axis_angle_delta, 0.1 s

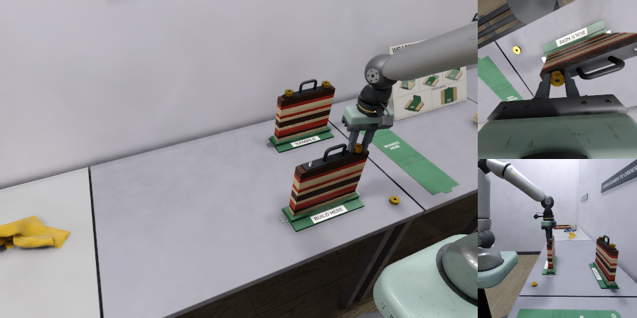R 406 80 222, 0 0 -100, 28 96 0, 27. Camera -69 631 777, 68 -28 -68, -39 -92 -1

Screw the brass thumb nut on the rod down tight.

position: 0.0 0.0 0.0; rotation: 0.00 0.00 -1.00 28.0; gripper: 0.0
